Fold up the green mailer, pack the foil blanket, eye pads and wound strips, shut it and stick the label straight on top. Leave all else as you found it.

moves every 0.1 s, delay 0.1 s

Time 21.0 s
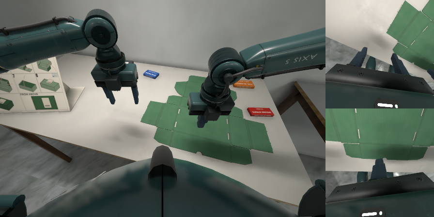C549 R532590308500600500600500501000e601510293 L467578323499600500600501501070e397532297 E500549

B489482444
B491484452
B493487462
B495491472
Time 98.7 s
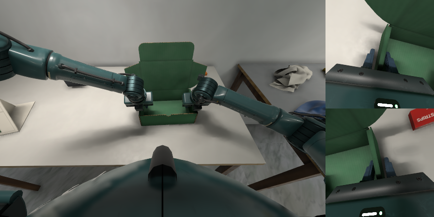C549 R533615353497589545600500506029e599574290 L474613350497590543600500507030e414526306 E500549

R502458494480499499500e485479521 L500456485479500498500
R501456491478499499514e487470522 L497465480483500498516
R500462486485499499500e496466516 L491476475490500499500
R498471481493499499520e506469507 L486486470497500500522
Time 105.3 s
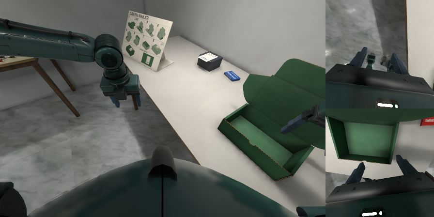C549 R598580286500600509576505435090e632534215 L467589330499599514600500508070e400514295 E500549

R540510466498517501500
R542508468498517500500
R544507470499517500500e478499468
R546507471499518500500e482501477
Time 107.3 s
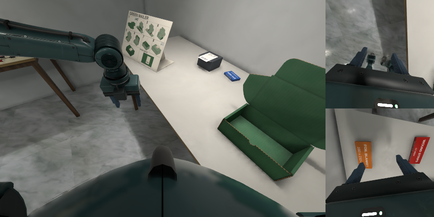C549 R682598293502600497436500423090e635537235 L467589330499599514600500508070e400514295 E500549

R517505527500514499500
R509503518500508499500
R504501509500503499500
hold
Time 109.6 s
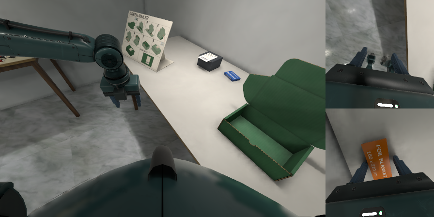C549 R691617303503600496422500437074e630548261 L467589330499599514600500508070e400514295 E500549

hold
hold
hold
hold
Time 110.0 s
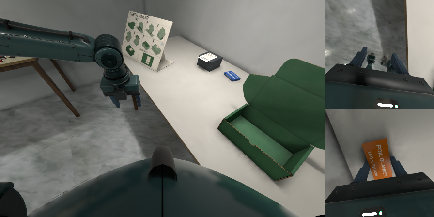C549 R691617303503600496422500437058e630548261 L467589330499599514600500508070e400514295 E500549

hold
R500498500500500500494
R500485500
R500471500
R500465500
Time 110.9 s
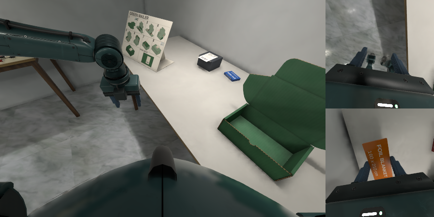C549 R691602303503600496422500437057e632542257 L467589330499599514600500508070e401514295 E500549

hold
R499499498500499500500
R493497489500492500500
R486495478500485500500
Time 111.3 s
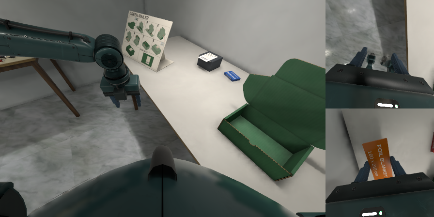C549 R690602302504600496423500436057e632542256 L467589330499599514600500508070e400514295 E500549

R481494470501481501500
R477493465501476501500
R474492461500472501500e498487442
R471491459500471501500e492491442
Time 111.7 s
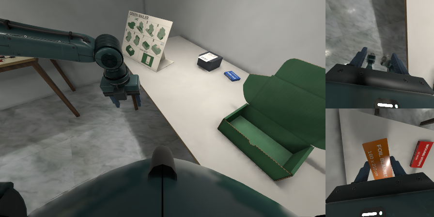C549 R682599289505600498448501415057e635536233 L467589330499599514600500508070e400514295 E500549

R469492459500471502500e488491446
R467493461499471501500
R466493464499471501500
R463494467500472501500
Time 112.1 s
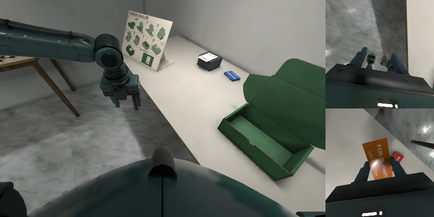C549 R668595272505600500489500401057e630532209 L467589330499599514600500508070e400514295 E500549

R461495470500473500500
R458495473500473500500e476496463
R457495476500474500500e475498466
R457496483500474500500e478497474
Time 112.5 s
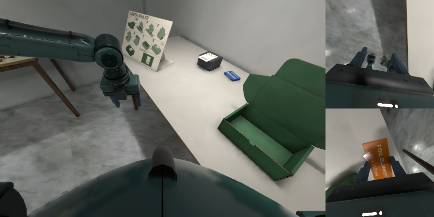C549 R651593259505600502529500404057e620528191 L467589330499599514600500508070e401513295 E500549

R457497491499475500500e483498481
R457497501499484500500e491499491
R458498510500494501500e498499497
R459499519e508500508
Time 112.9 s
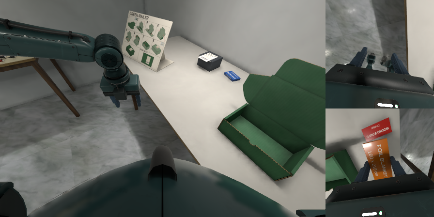C549 R633591256505600503555499416057e613527182 L467589330499599514600500508070e401514295 E500549

R460499527e517500518
R462499532e524502529
R464499535e528505537
R467500538e529506546
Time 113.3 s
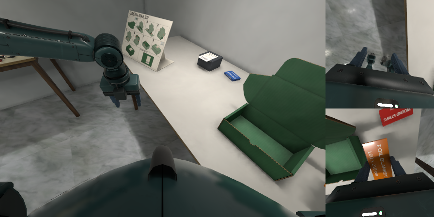C549 R616591268505600502555500416057e619527190 L467589330499599514600500508070e401513295 E500549

R471501541e528508553
R474501543e524511558
R477501544e519513560
R479501544e514515557
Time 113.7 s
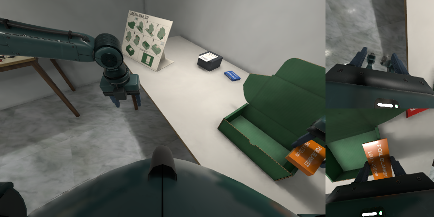C549 R603591286504600502555499416057e631531213 L467589330499599514600500508070e400513295 E500549

R482500540
R488500526
R494500512
hold
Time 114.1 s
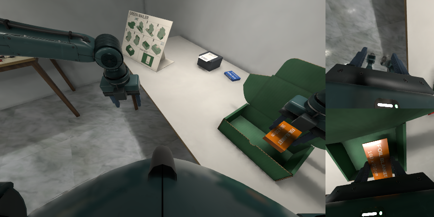C549 R597592300505600502555500416057e635537234 L467589330499599514600500508070e401513295 E500549

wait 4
R500500499
hold
hold
hold
R506512497500499500500
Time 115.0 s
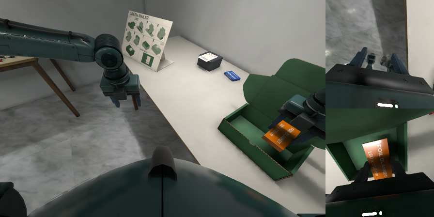C549 R596592300504600503555500416057e635537235 L467589330499599514600500508070e400513295 E500549

R510524494
R507532495
R502536498
R500536500
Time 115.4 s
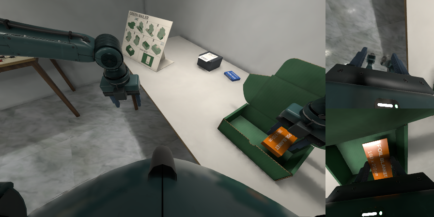C549 R599601298504600503556500417057e635536233 L467589330499599514600500508070e400513295 E500549

R500533500
R500525500
R500516500500500500515
R500507500
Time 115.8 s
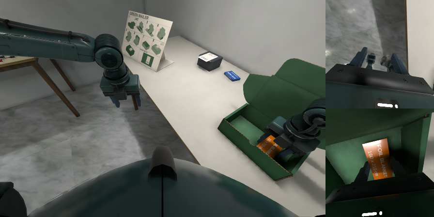C549 R599615298504600503556500417057e635538236 L467589330499599514600500508070e400513295 E500549

hold
R500500500
hold
hold
R500479500
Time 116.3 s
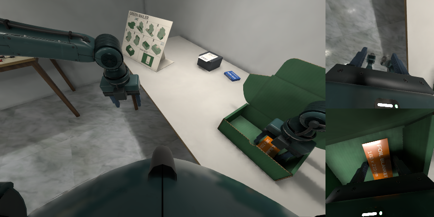C549 R599617298504600503556500417072e635538236 L467589330499599514600500508070e400513295 E500549

R500458500
R499451500
R497454502500500500507
R487464510
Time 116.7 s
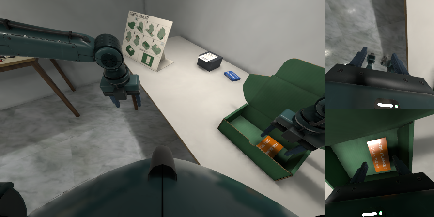C549 R599603298504600503556500417072e635536233 L467589330499599514600500508070e401513295 E500549

R476474518500500500515
R468483525
R466488527
R478493517
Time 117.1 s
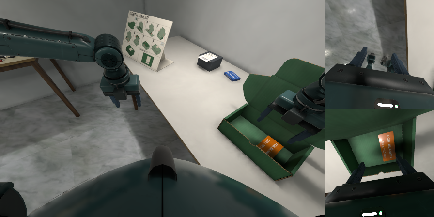C549 R590590305505600503556500417087e634539245 L467589330499599514600500508070e401513295 E500549

R492497506
R499500500
hold
hold
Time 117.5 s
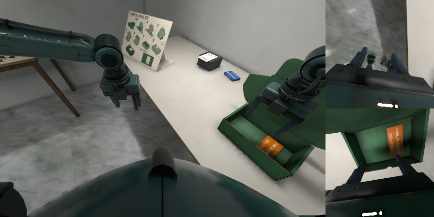C549 R584588310505600503556500417087e633541253 L467589330499599514600500508070e400513295 E500549

hold
B501501500
B505503499
B510507497
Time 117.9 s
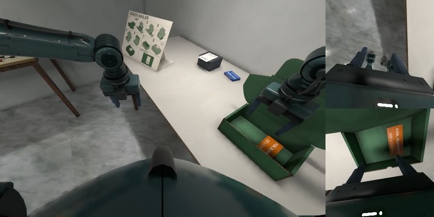C549 R584588310505600503556500417087e633541253 L467589330499599514600500508070e401513295 E500549

R500500501 B516512495
B521516493
B526520491
B531523489
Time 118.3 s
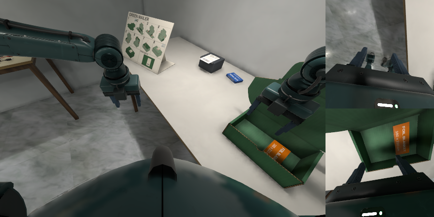C549 R584588310505600503556500417087e634541252 L467589330499599514600500508070e401513293 E500549

B535526488
B538528487
B541531486
B545533485
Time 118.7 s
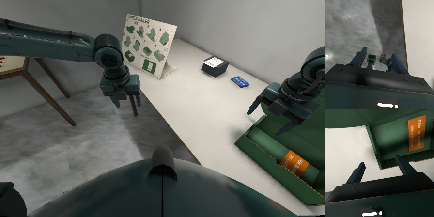C549 R584588310505600503556500417087e634541252 L467589330499599514600500508070e402513292 E500549

B547535484
B549536484
B550537484
B550537483
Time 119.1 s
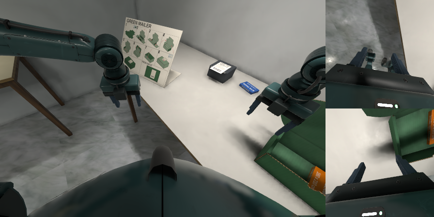C549 R584588310505600503556500417087e635541251 L467589330499599514600500508070e402513292 E500549

B550537483
B550537483
B549536484
B547534484
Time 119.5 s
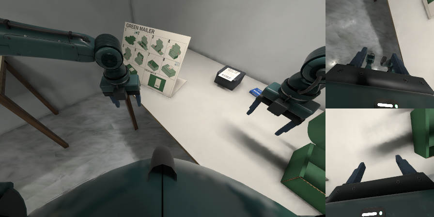C549 R584588310505600503556500417087e635541251 L467589330499599514600500508070e402513291 E500549

B544532485
B541530486
B538528488
B534526489
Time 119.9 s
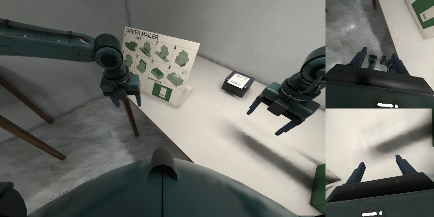C549 R584588310505600503556500417087e634541251 L467589330499599514600500508070e402513292 E500549

B529523490
B525519491
B520515493
B515511495
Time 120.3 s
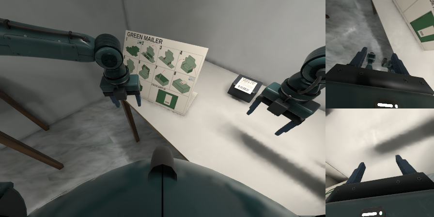C549 R584588310505600503556500417087e634541252 L467589330499599514600500508070e401514293 E500549

B510507497
hold
hold
hold
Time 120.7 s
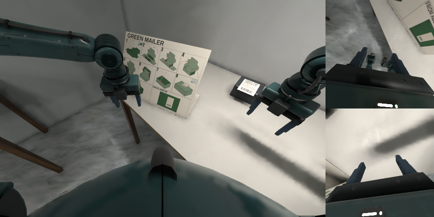C549 R584588310505600503556500417087e633541253 L467589330499599513600500508070e401513295 E500549

hold
hold
R518503512500513501500
R535507524500526501500
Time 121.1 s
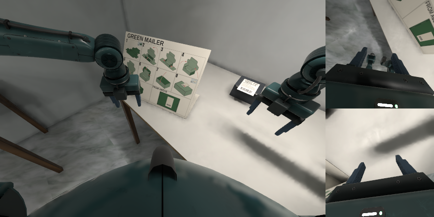C549 R585588310505600503554500416087e633541253 L467589330499599514600500508070e401514295 E500549

R542508529501530502500
R542508529501530502500
R542508528501531501500
R541508529501531501500
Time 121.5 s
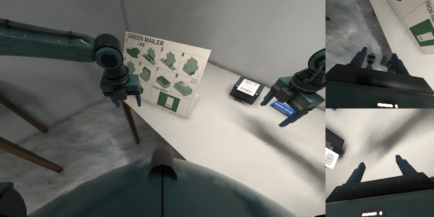C549 R603592323503600502511501401087e633542253 L467589330499599514600500508070e401513295 E500549

R542508529501531501500
R542508529500530501500
R542508529500530501500
R541507529500531500500
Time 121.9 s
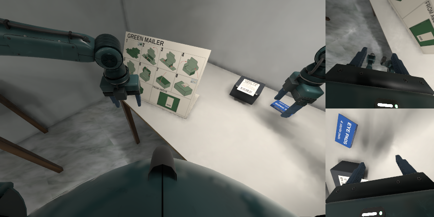C549 R621596335501600500466501406087e631544259 L467589330499599514600500508070e400513295 E500549

R541507529501531500500
R541507529501530500500
R537507526500527500500
R531506522500523500500
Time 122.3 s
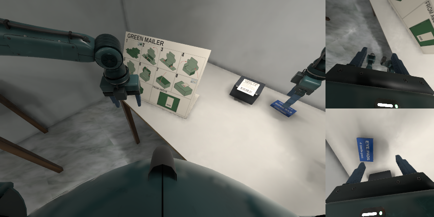C549 R638599348500600500428500431087e625547272 L467589330499599514600500508070e400513295 E500549

R523504516500517500500
R514502510501510499500
R506501505501505499500
hold
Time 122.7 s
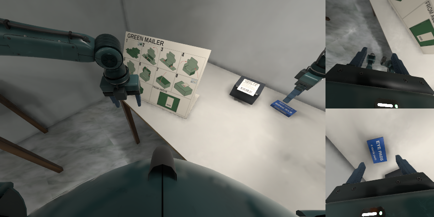C549 R647600354500600500414500448087e617546285 L467589330499599514600500508070e401513295 E500549

hold
hold
hold
R503515497500500500496
R505528494500499500490
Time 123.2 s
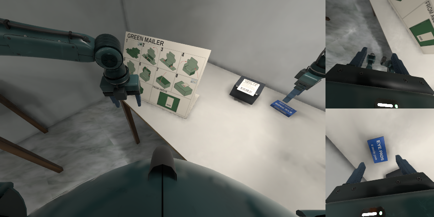C549 R647600354500600500414500449087e616546285 L467589330499599514600500508070e400513295 E500549

R504531494
R501525497500500500494
R500521499
R500519500
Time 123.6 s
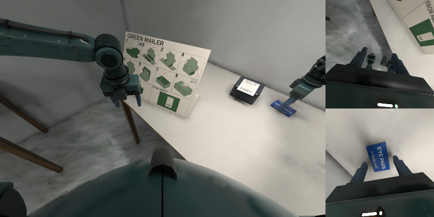C549 R648612352500600500414500448071e616551284 L467589330499599514600500508070e400513295 E500549

R501512500
hold
hold
R500499500500500500478
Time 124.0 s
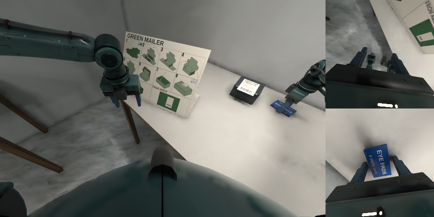C549 R648618352500600500414500449071e615553285 L467589330499599514600500508070e400513295 E500549

R500500500
hold
hold
R500498500
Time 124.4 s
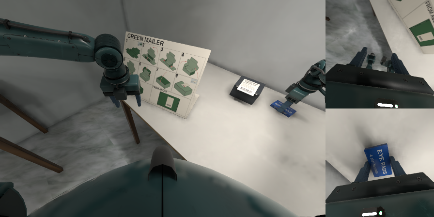C549 R648617352500600500414500449055e615553285 L467589330499599514600500508070e400513295 E500549

R500485500
R500471500500500500494
R500464500
R500467500
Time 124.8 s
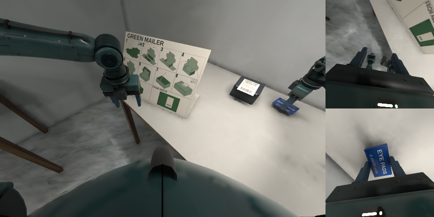C549 R648611352500600500414500448055e616551284 L467589330499599514600500508070e400513295 E500549

R500480500
hold
hold
hold
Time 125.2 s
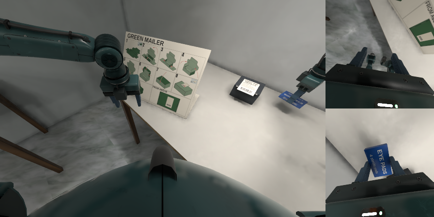C549 R649602352500600500414500449055e618547283 L467589330499599514600500508070e401513295 E500549

hold
hold
R487494493500488500500
R474487485500476500500
R468483480500470500500
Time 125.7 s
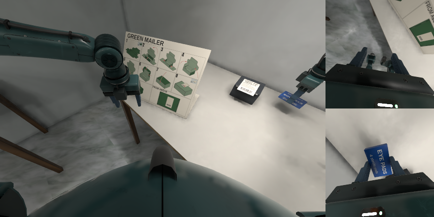C549 R646601351500600500418500443055e620547280 L467589330499599514600500508070e400513295 E500549

R464482478500466501500
R461481477499464500500
R459481478499463500500
R457482479499463501500
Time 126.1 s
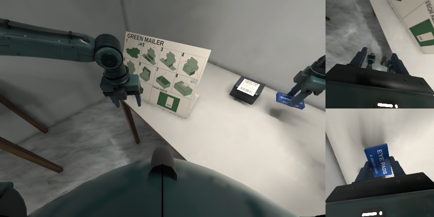C549 R631594341501600500455501411055e628545266 L467589330499599514600500508070e400513295 E500549

R455483481499463501500
R453485483500464501500e503493494
R452487486500467501500
R452489488499470500500
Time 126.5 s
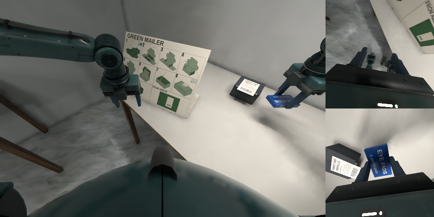C549 R612586333500600500509500400055e630543261 L467589330499599514600500508070e400513295 E500549

R450490491499471500500
R448492493500471500500
R447493494500472500500
R446494495500473501500
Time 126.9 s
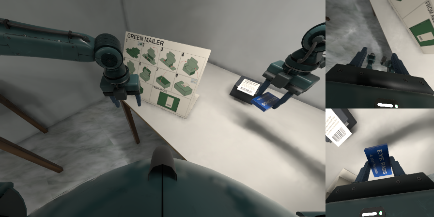C549 R591582329501600500551500414055e629543265 L467589330499599514600500508070e400513295 E500549

R445495496500473501500
R445495496500472500500
R445494496499472500500e478498534
R445494496499473500500e475490534
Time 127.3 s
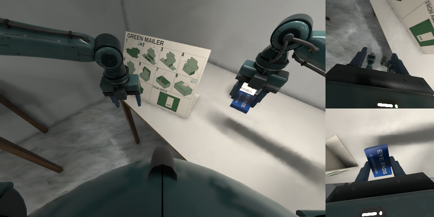C549 R567580326500600500582500442055e622545278 L467589330499599514600500508070e400513295 E500549

R445495495500473500500e474485532
R445495495500472501500e471484531
R446495496500472501500e466490532
R456495497500478500500e469495525
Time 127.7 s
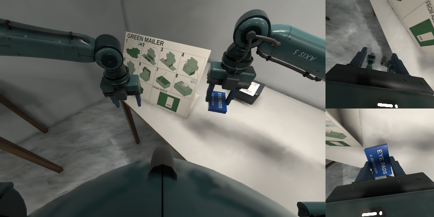C549 R543577324501600500598499481055e609539293 L467589330499599514600500508070e401514295 E500549

R478498498500489500500e484498512
hold
hold
hold
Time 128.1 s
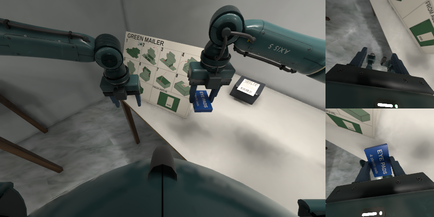C549 R532576323500600500600500501055e601538300 L467589330499599514600500508070e400513295 E500549

B499499499
B496495493
B491489485
B486482477
